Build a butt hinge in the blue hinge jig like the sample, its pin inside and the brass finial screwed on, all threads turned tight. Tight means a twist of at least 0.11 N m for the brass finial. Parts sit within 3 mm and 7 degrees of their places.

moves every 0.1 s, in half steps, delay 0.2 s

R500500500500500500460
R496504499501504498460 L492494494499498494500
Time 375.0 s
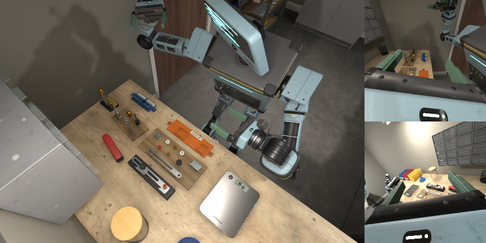C557 R470622434496507400401513505110e454690512 L540660358425507565565525572110e619723334

R489508498502512497460 L480484486496494488500
R482514495503522495460 L460480473495490479500
R473522494506530492460 L437482457493486471500
R462530491507534490464 L426486452491484467500
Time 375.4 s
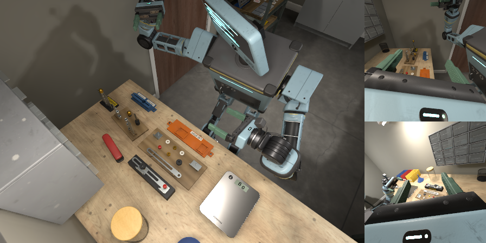C557 R468623434490508401402515511071e455690513 L536658356423513563564522573110e618719332

R456536489507536490500 L427494450491484467500
R455540488505538489500 L445500460491484467500
R453540487505536489500 L468506473491484467500
R453542487507536490500 L496508488491484467500
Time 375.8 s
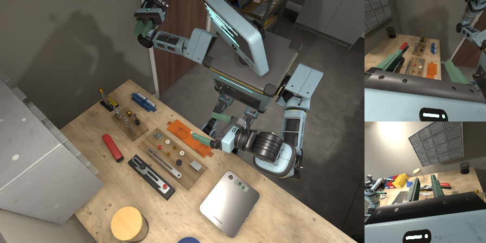C557 R460630432466514407409521537028e455689514 L521656346423535553560511579110e610701327

R453544487508536488500 L519508501491484467500
R453542487507536490500 L524506507493484471500
R453542487507536490500 L515502503494488477500
R453542487508536488500 L506500499496494485500
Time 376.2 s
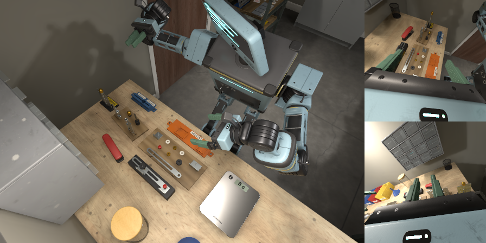C557 R448640429441523423427526564028e457685517 L522657344429559540551502586110e609686326

R455542488508536488500
R455542488507536490500
R455544488507536490500 L500500500500500500500
R456544489507536490500
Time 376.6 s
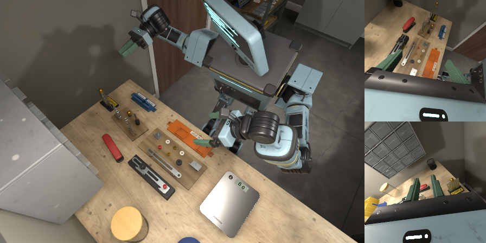C557 R439648426426532441447527581028e459674521 L523657344433564537548500588110e609683326

R456544489508538488500
R458542491506536487500
R458542491505536489500
R457544492507536490500 L500500500
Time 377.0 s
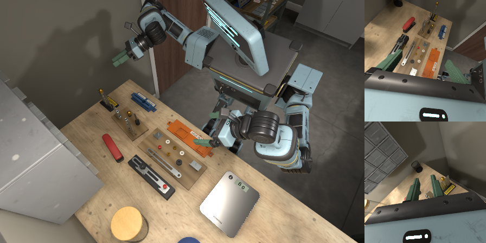C557 R429658424415540465474525593028e464653519 L523657344433564537548500588110e608683326

R460544492508536488500
R461542493508536488500
R460542494507538490500
R460544494507538490500
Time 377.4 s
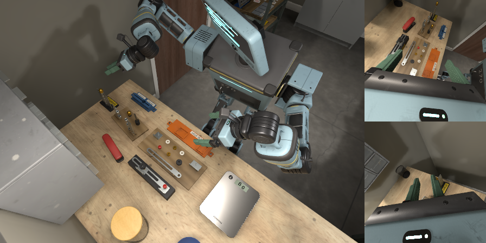C557 R420667422413548491502521598028e465637506 L523657344433564537548500588110e609683326

R460544494507536490500
R462544496507536490500
R463544497507536490500
R467544499505536489500
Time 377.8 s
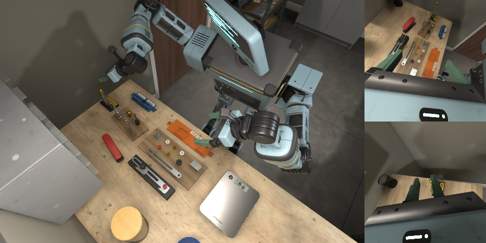C557 R411677421418555518531515594028e464631488 L523657344433564537548500588110e609683326

R469542503506536487500
R473538508508536488500
R479532510507536490500
R486524510506530492500
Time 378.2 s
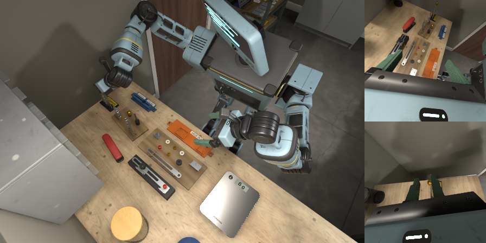C557 R404686421432560542557507582028e462633471 L523657344433564537548500588110e609683326

R492518509505522493500
R497510508502514497500
hold
hold
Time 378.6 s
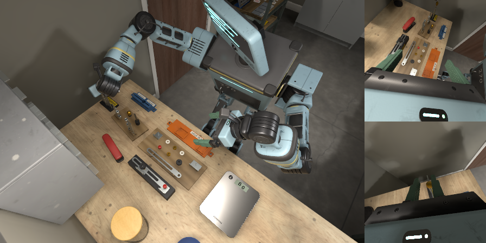C557 R401692423446562557573500569028e461638460 L523657344433564537548500588110e609683326

R500500500
hold
B500501500
B501504500
B502508500
B502513500
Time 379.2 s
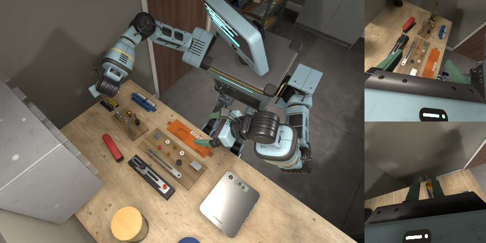C557 R401692423447562558573500568028e461639460 L523657344433564537548500588110e609683326

B503517500
B504520500
B505523500
B505526500
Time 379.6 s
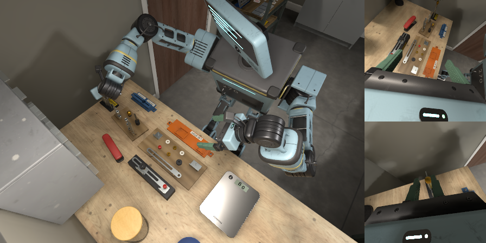C557 R405692419447562558573500568028e464639456 L527657340433564537548500588110e612683322

B506529501
B506532501
B506534500
B507536500
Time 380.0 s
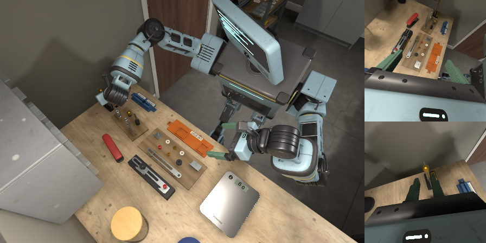C557 R413692411446562558573500568028e472639448 L535657332433564537548500588110e620683314

B508537500
B508538500
B507538500
B507538501
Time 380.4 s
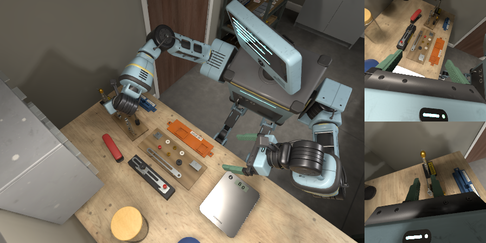C557 R424692399446562558573500568028e483639436 L546657320432564537548500588110e632683302

B507537501
B507536500
B507534500
B507533500
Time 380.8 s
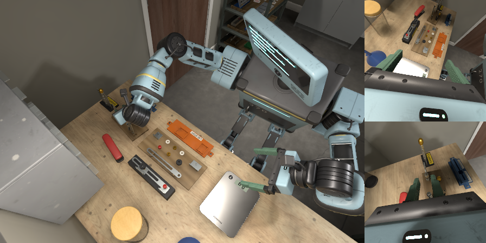C557 R436692387446562558573500568028e495639424 L558657308432564537548500588110e644683290

B506531500
B505528500
B505524500
B504521500
